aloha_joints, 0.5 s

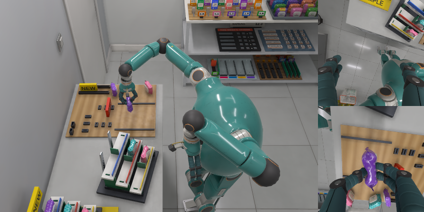R joints 67 88 -54 109 96 -89 43, 409 -373 193, 1 0 -100, 100 -9 1, 15, tips 0 -16 145, 12 16 146, -12 17 147. L joints 169 90 -119 101 -45 115 -48, 279 323 522, 0 0 -100, 0 -100 0, 126, tips 0 75 145, 12 -74 147, -12 -74 147. Torso joints 486. Base. Camera 544 954 1543, -16 -67 -73, -97 25 -1
[2.948, 1.570, -2.075, 1.760, -0.786, 2.007, -0.834, 1.00, 0.000, 0.075, 0.145, 0.012, -0.074, 0.147, -0.012, -0.074, 0.147, 1.161, 1.528, -0.945, 1.898, 1.680, -1.557, 0.751, 0.12, 0.000, -0.016, 0.145, 0.012, 0.016, 0.146, -0.012, 0.017, 0.147, 0.486, 0.000, 0.000, 0.000]

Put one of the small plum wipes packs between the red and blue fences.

[2.946, 1.571, -2.076, 1.760, -0.786, 2.006, -0.836, 1.00, 0.000, 0.075, 0.145, 0.012, -0.074, 0.147, -0.012, -0.074, 0.147, 1.382, 1.226, -0.941, 1.864, 1.681, -1.736, 0.251, 0.01, 0.000, -0.014, 0.144, 0.012, 0.014, 0.146, -0.012, 0.016, 0.146, 0.487, 0.000, 0.000, 0.000]
